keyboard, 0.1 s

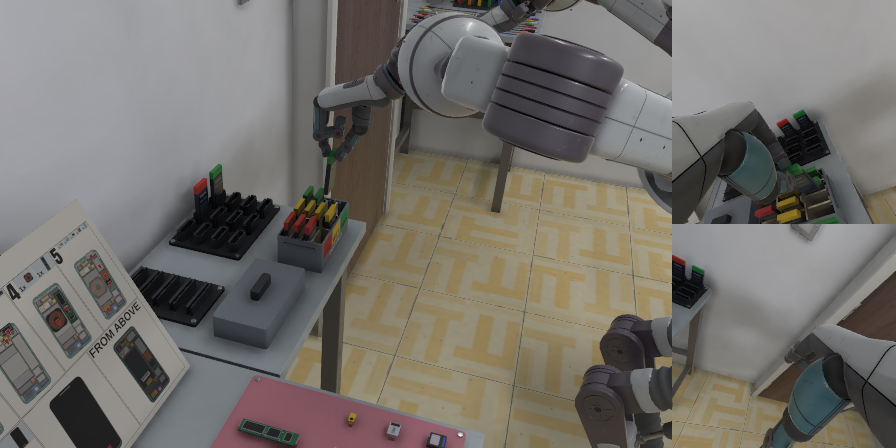R 297 498 1384, 0 100 0, -83 0 55, 119, tips 21 -14 152, 30 130 154, 6 130 155. L 14 552 1141, -16 99 3, 97 16 -17, 0, tips 22 -44 153, 25 -69 155, 9 -56 79. Base. Camera 738, 2 53 85, 100 -4 0

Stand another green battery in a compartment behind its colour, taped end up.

L> f8
